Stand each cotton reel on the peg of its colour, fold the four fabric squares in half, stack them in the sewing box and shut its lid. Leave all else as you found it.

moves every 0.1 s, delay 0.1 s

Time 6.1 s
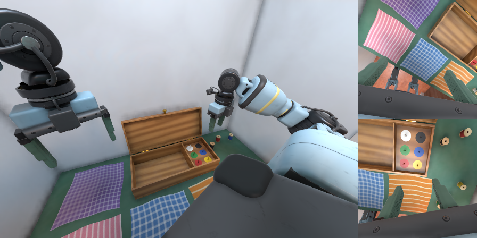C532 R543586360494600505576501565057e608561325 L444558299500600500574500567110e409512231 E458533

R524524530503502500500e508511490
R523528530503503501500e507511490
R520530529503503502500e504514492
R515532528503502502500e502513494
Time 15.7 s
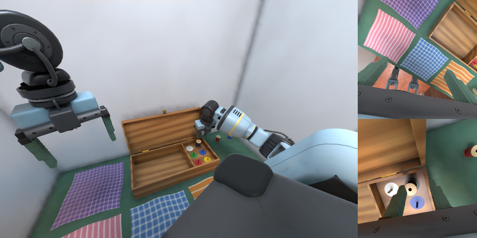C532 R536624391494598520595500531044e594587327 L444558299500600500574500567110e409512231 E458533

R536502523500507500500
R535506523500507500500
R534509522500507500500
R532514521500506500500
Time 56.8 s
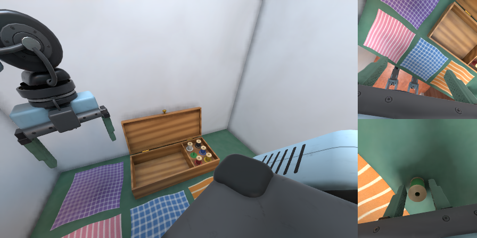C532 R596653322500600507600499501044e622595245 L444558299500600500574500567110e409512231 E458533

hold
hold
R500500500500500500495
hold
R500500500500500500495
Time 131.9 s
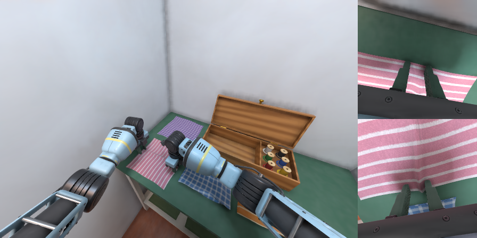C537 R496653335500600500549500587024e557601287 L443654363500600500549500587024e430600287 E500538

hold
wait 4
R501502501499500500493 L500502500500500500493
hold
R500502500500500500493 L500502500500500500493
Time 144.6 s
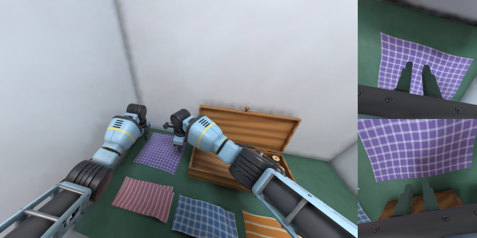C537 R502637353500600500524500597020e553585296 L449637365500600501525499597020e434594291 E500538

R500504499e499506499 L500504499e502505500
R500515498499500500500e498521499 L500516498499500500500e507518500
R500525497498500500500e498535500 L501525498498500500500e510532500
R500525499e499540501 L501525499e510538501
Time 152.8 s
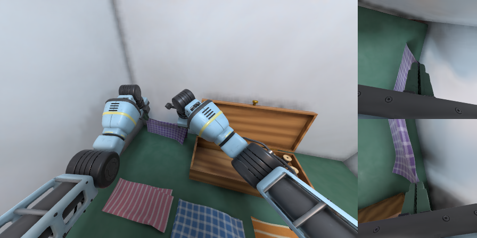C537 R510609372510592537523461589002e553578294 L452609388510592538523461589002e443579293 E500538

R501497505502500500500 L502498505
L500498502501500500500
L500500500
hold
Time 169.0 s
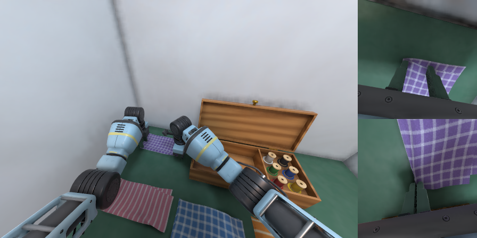C537 R502639343500600500525500597002e553596285 L448639363501600504525496597036e442595286 E500538

hold
L500502500
L500504500
L500505500
L500505500
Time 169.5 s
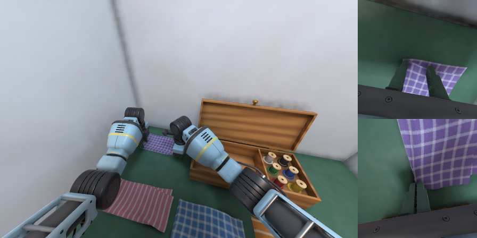C537 R502639343500600500525500597002e553596285 L448640363501600504525496597036e442595285 E500538

hold
hold
L501503503500500499495
L501503505
L501503505500500500495
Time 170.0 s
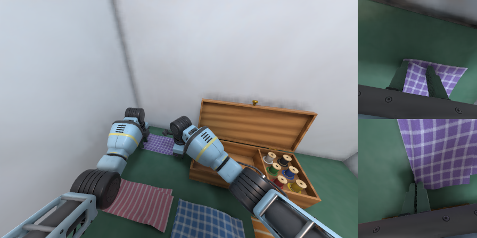C537 R502639343500600500525499597002e553596285 L448640364501600503525497597032e442594286 E500538

hold
L501503502501500500495
hold
L500502501501500499497
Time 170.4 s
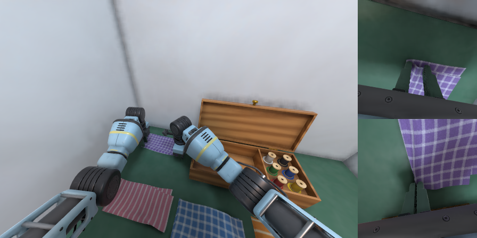C537 R502639343500600500525499597002e553596285 L448640365501600503525497597022e442593287 E500538

hold
L500503502500500500500
hold
hold
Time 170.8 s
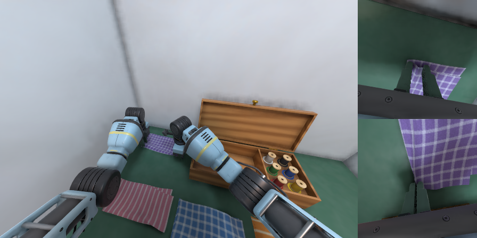C537 R502639343500600500525499597002e553596285 L448640365501600503525497597020e442593287 E500538

L500502500499500500500
L500502499498500501500
hold
L500502500499500500500
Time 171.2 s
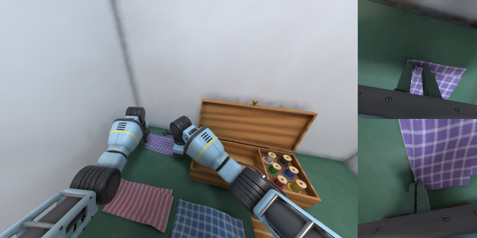C537 R502639343500600500525500597002e553596285 L448640364500600501525499597019e442592287 E500538

hold
hold
L500502500500500500493
hold
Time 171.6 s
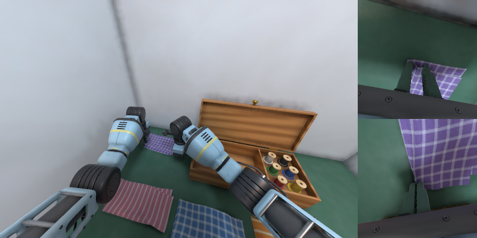C537 R502639343500600500525500597002e553596285 L448640365500600501525499597019e442592288 E500538

L500502500500500500495
L500502501
L500502502500500500497
hold
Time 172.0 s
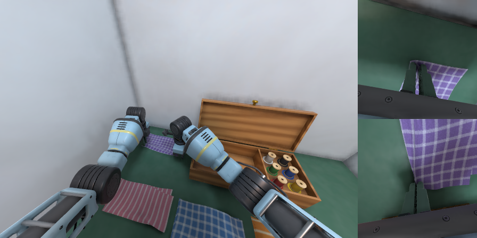C537 R502639343500600500525500597002e553596285 L448640364500600500525500597002e442591288 E500538

L500502501501500500497
hold
hold
hold
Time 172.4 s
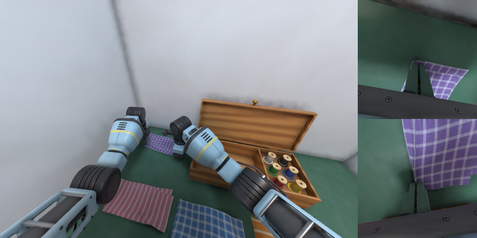C537 R502639343500600500525500597002e553596285 L448640364500600501525499597002e442592288 E500538

R501498502502500499500 L500497502502500499500
R502493505505500499500 L501491503505500498500
R502486509507499498500 L501485504507500498500
R502482510508499498500 L501481503508501498500
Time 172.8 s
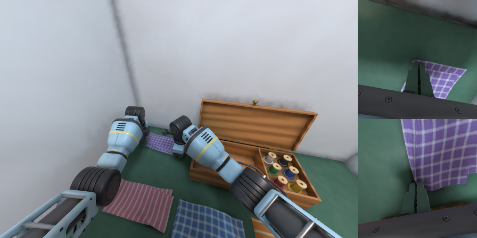C537 R503637343501600504525496597002e554596285 L448638365501600504525495597002e442594286 E500538

R502480510509500498500 L501480503509501497500
R503481509509500498500 L501482503509500497500
R502485508507500498500 L501485503507500498500
R501491505505500498500 L501490502504500499500
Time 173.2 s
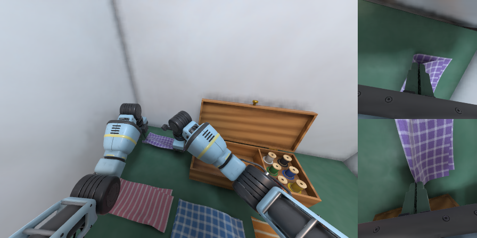C537 R504629348504598517524482595002e556594286 L449630366505598517525482595002e441599283 E500538

R501496503 L500496501502500499500
hold
hold
hold
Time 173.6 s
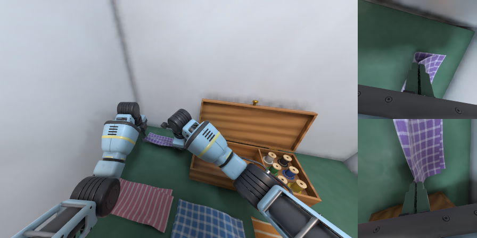C537 R504626349506597522524478594002e556593287 L449627367506597522525478594002e441599282 E500538

hold
R500492503503500500500 L500492501503500500500
R501483506507500499500 L501483502507500499500
R502474508510500497500 L501475503510500497500
R502470509511500497500 L502470504511500497500e497504497
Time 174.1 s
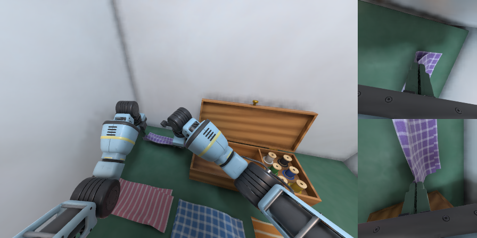C537 R505621351507596528524471593002e557592288 L449622367507596528524471592002e441601281 E500538

R502467509512500497500 L502467504511500497500e497502498
R502467507512501497500 L502466504511500497500
R502466506511501497500 L502466504511500497500
R503465505510500497500 L503465504511500497500
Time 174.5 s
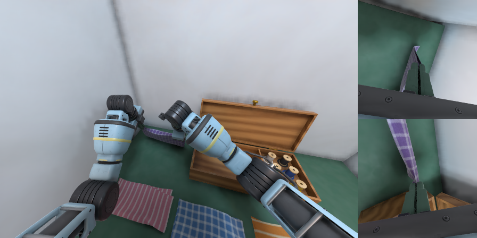C537 R505608354511590543523456587002e558589290 L450609369511590542523456587002e441602281 E500538

R504465504510500497500 L503465503510500497500
R504467503509500498500 L504466503509499497500
R503473502507500498500 L503474502507500498500
R502483501505500498500 L502483502505500499500
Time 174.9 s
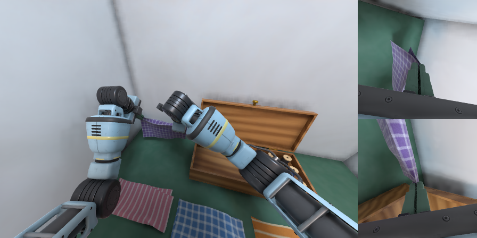C537 R507593356514582556521442579002e560583293 L451594370515582556520442579002e442600282 E500538

R501492500 L501492501
R500498500 L501498500501500500500
L500501500
hold
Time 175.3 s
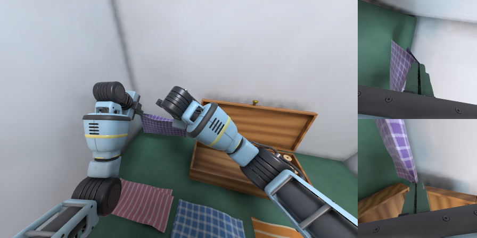C537 R507588356516579560520438576002e560582293 L452589371515579560520438576002e442599283 E500538

hold
hold
hold
hold
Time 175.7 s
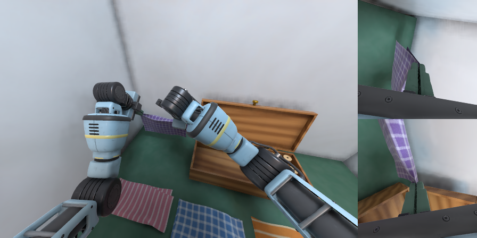C537 R507588356516579560520438576002e560582294 L451589371515579560520438576002e442599282 E500538

hold
hold
hold
hold
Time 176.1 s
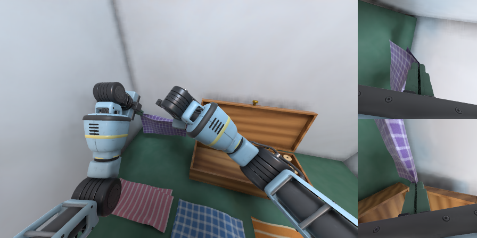C537 R507588356516579560520438576002e560582293 L451589371515579560520438576002e442599282 E500538

hold
hold
hold
hold
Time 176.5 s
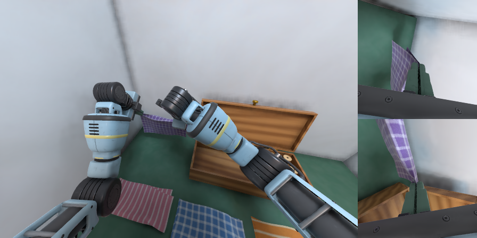C537 R507588356516579560520438576002e560582293 L451589371515579560520438576002e442599282 E500538

hold
hold
hold
hold
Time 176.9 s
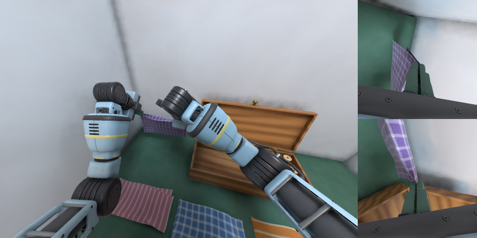C537 R507588356516579560520438576002e560582293 L451589371515579560520438576002e442599282 E500538

hold
hold
R507495497 L508494498
R515488494 L516488496
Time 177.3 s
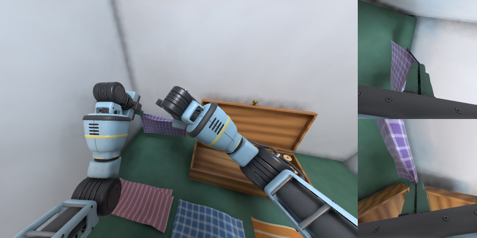C537 R507588356516579560520438576002e560582293 L451589371515579560520438576002e442599282 E500538

R524485492 L524484494
R530485490e529494501 L530484492
R533489488498500501500e539487502 L534488490499500500500
R534494487497500501500e542485500 L535494489497500501500
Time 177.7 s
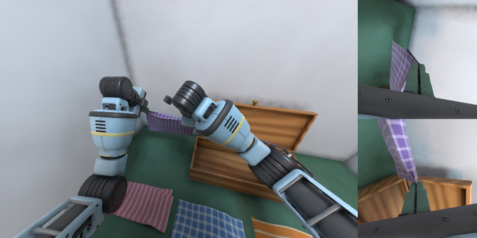C537 R519582352515579560520438576002e574579294 L463582368515579560520439576002e450596284 E500538

R535498488496500501500e541488496 L535497489496500501500
R535498488496500501500e538490493 L535498488496500501500e511494501
R535499488496500501500e537491491 L534499487497500501500e502494503
R535499488496500501500e539488489 L534500487497500501500e500493504
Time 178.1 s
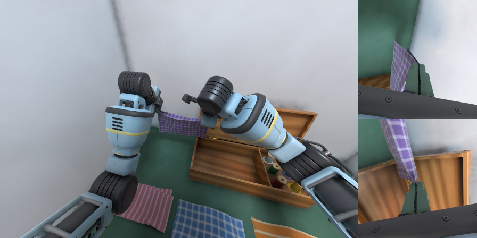C537 R534581346514582555521443579002e591574291 L479581363514582555521443580002e455593284 E500538

R535499489496500501500e540483487 L535500487496500500500e501491505
R536500489496500501500e540481485 L535500488496501500500e502488507
R536500489496500501500e539480482 L535500489496501501500e503487507
R536500490496500501500e538479479 L535500489496500501500e505485507
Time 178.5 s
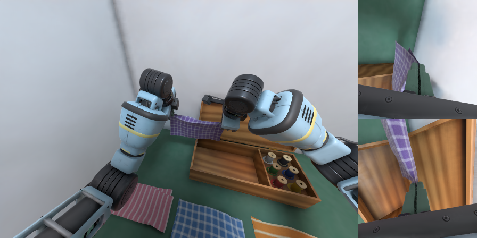C537 R550581341513585551521448583002e609566285 L495581357513585550522448583002e456589287 E500538

R536500490496500501500e536478477 L536500489497500501500e507484506
R535501490496500501500e531484476 L535501490497500501500e508483506
R535502490496500501500 L535502490496500500500e509481506
R536503490496500501500 L535502490496500500500e511480505
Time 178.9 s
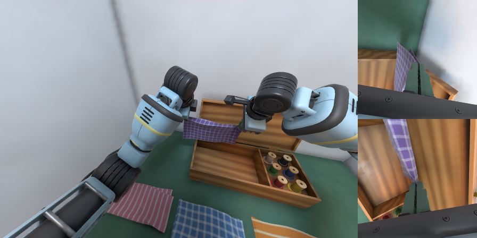C537 R564581338511588546522452585002e621560277 L509581353511588546522452585002e459583289 E500538

R536504491496500501500 L536503490496501501500e513478504
R534506492495500501500 L534507492495501501500e514478503
R529516495495500501500 L528516495495500501500e511483501
R522526499495500501500 L521526499495500501500e506489501
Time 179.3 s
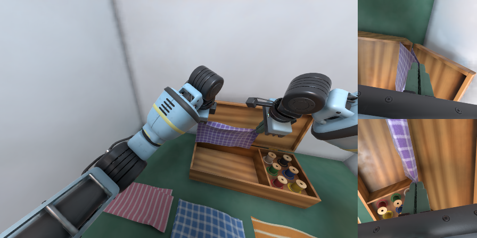C537 R581583333510591539523459589002e632559264 L526584349510591539523460588002e465572291 E500538

R512533501495500501500 L512533501496500501500e499496501
R504535502 L504534502497500500500e496505500
R500527501498500500500 L500527502498500500500e497508499
R500518500 L499518500498500500500
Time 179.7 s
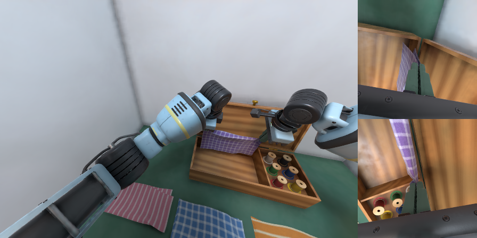C537 R586596334509594534523465591002e633563261 L530597350509593535523464590002e465571291 E500538

R500508500 L500508500
hold
R500500500 L500500500
hold
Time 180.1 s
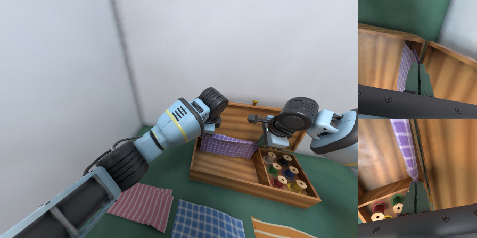C537 R586601334509594533523466591002e633564260 L530601350509594533523466591002e465573291 E500538

hold
hold
hold
hold
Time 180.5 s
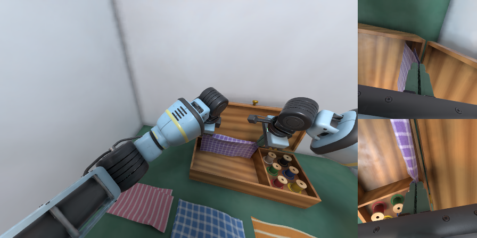C537 R586601334509594533523466591002e633564260 L530601350509594533523466591002e465573291 E500538

hold
hold
hold
hold
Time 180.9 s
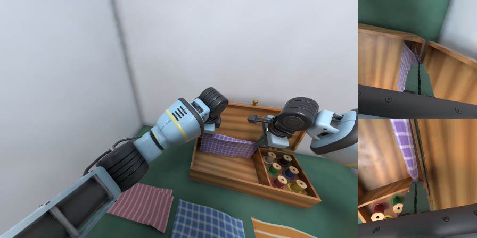C537 R586601334509594533523466591002e633564260 L530601350509594533523466591002e465573291 E500538

hold
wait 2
R500502503 L500501503
R500504505 L501502506
R500506507 L502504509
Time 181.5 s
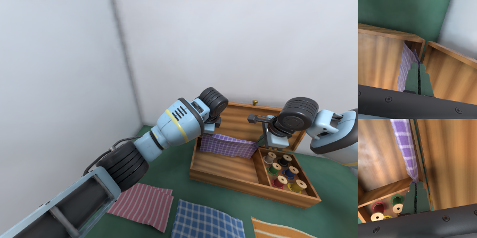C537 R586601334509594533523466591002e633564261 L530602350509594533523466591002e465573291 E500538

R500508507 L501507509
R500510504 L501509507
R500511500500501500500 L500511504
R499510495 L500511499
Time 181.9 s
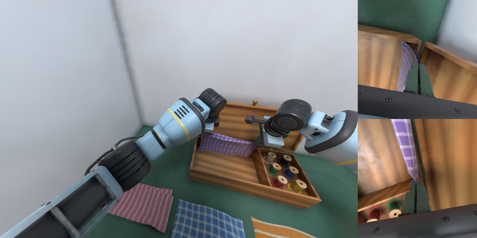C537 R586605337509594533524466591002e632566262 L531605354509594533523466591002e467572290 E500538

R498509493 L498511495
R499509495 L498510494
R500510498 L499510496
R501509503 L501509501
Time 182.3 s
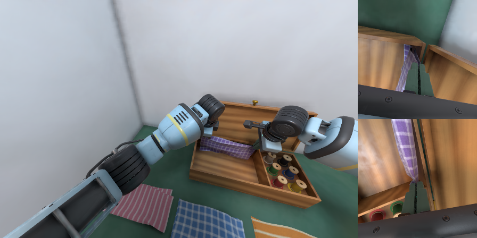C537 R585609335509594533524466591002e633567260 L530609353509594533523466591002e466576290 E500538

R502508507 L502508506
R501509504 L502509505500501500500
R500510500 L500510502
R499507498 L499508499
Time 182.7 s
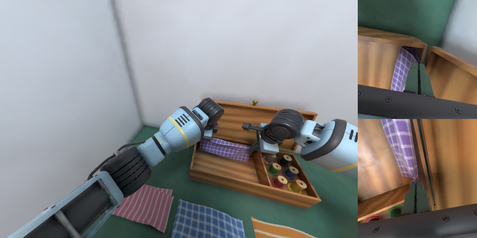C537 R586613336509594533524466591002e632569260 L531614354509594533524466591002e467577289 E500538

R499504498 L499505497
R500502498 L500503498
hold
L500500500
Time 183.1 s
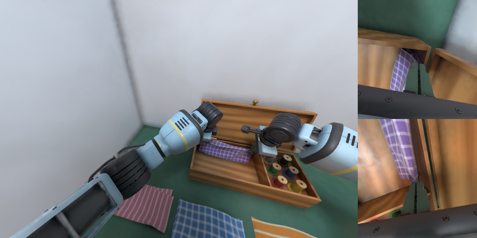C537 R586615336509594533524466591002e632570260 L531616353509594533524466591002e466578288 E500538

hold
hold
hold
hold
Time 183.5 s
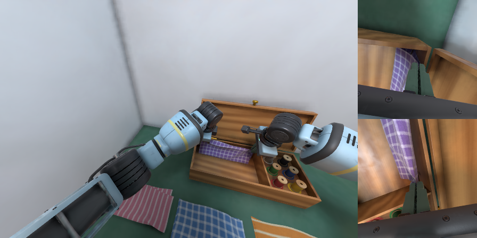C537 R586615336509594533524466591002e632570260 L531616353509594533524466591002e466578288 E500538

hold
R499505497499499501500 L499505496
R498511494498499501500 L498510491499499501500
R497516489497500501500 L496514486497499501500
R496517485496500501500 L495516483496500501500
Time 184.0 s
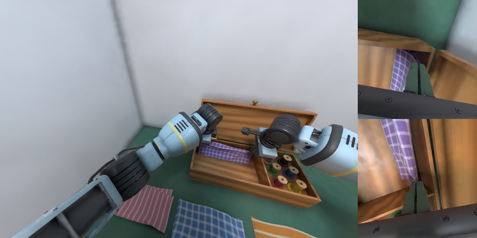C537 R585618334508595532524467592002e632570259 L530618351508594532524467591002e466580288 E500538

R496517483496500501500 L495517482495500501500
R495516482496500501500 L495517481495500501500e493511497
R495515481494500502500 L495516480494500502500
R495515481493500502500 L494515480493500502500
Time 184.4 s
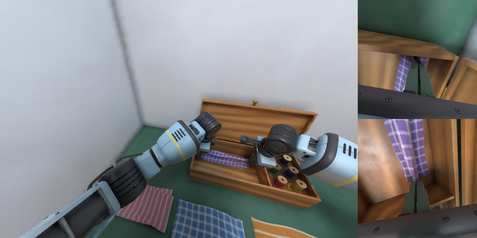C537 R583626326506597525524474594002e633573256 L528626342506597525524474593002e462588286 E500538

R495516481492500502500 L494516479492500502500
R495515481492500502500 L495514480492500502500
R496511486494500502500 L496511484494500502500
R498507490496500501500 L497507490496500501500
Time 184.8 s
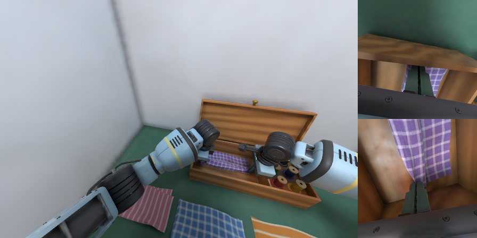C537 R581633318503599514525486596002e633574255 L526633334504599514525485596002e461592284 E500538

R499503495 L498503495
hold
L500500500
hold
